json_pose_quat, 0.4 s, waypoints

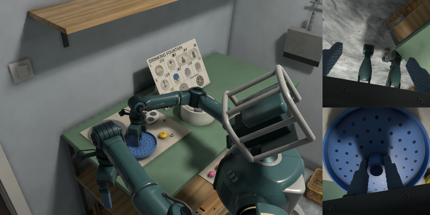R 503 -296 56, 1 0 -100, -16 -99 0, 26. L 471 142 268, 0 0 -100, 0 -100 0, 110. Base. Camera 244 676 964, 12 -80 -58, -99 -15 0
{"right": {"position": [0.503, -0.296, 0.056], "rotation": [0.001, -0.997, 0.081, -0.005], "gripper": 0.026}, "left": {"position": [0.471, 0.142, 0.268], "rotation": [0.000, 1.000, 0.000, 0.000], "gripper": 0.110}, "base": [0.000, 0.000, 0.000]}

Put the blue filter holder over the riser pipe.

{"right": {"position": [0.417, -0.401, 0.124], "rotation": [0.002, -0.973, 0.231, -0.001], "gripper": 0.016}, "left": {"position": [0.471, 0.142, 0.269]}}
